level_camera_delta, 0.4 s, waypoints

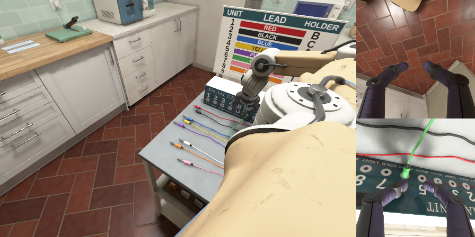R 298 504 580, 19 89 42, -92 1 40, 25, tips 0 -21 146, 0 20 146. L -422 403 -147, -9 100 0, -8 0 -100, 25, tips 0 21 146, 0 -20 147. Base. Head -55 44. Camera 590, 0 70 72, 100 0 0

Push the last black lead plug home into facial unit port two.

R424493522500443501501t500500500i500500500 L500500500i500500500 B500500500 E500500
